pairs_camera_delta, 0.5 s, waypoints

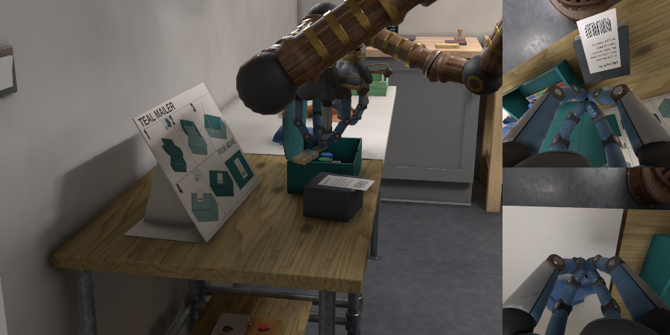R 298 -146 2183, 2 96 29, -83 17 -53, 6, tips 0 -14 178, 12 -1 178, 1 12 178, -11 -2 178. L 166 -66 1717, 1 92 38, 10 38 -92, 12, tips 0 17 176, 15 3 176, -2 -16 176, -14 -3 176. Base. Camera 600, -2 -96 -29

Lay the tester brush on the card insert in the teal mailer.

R: position x=+0 y=+0 z=+1 rotation rx=+0.0 ry=+0.0 rz=+0.1 grip=-6 thumb thumb_x=+0 thumb_y=+2 thumb_z=-1 index index_x=-3 index_y=+0 index_z=-1 middle middle_x=+2 middle_y=-3 middle_z=-2 ring ring_x=+2 ring_y=+0 ring_z=-1 | L: position x=+29 y=-40 z=+158 rotation rx=-0.2 ry=-22.0 rz=-6.5 grip=-12 thumb thumb_x=+0 thumb_y=-5 thumb_z=-3 index index_x=-9 index_y=-4 index_z=-5 middle middle_x=+2 middle_y=+8 middle_z=-5 ring ring_x=+9 ring_y=+3 ring_z=-5 | base forward=+0 left=+0 turn_left=+0.0
